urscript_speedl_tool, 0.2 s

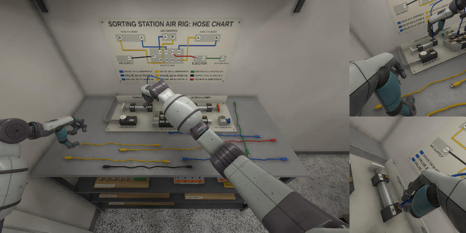R -166 572 731, 1 92 38, -65 -29 71, 0, tips 20 50 153, 36 71 156, 9 60 153. L -458 548 406, 26 96 5, -1 5 -100, 35, tips 24 -20 140, 23 -97 141, 8 -54 93. Base. Head 0 45. Camera 664, 0 71 71, 100 0 0

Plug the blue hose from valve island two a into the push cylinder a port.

speedl(in_tool([0.000, -0.006, 0.010, -0.14, 0.04, 0.05]), a=5) # right
rq_move(255) # right
set_thumb([0.009, 0.050, -0.035]) # right
set_index([-0.005, -0.025, -0.015]) # right
set_middle([-0.001, -0.026, -0.020]) # right
speedl(in_tool([0.000, 0.000, 0.000, 0.00, 0.00, 0.00]), a=5) # left
rq_move(179) # left
set_thumb([0.000, 0.000, 0.000]) # left
set_index([0.000, 0.000, 0.000]) # left
set_middle([0.000, 0.000, 0.000]) # left
set_base([0.000, 0.000, 0.00])
set_head([0.00, 0.00])
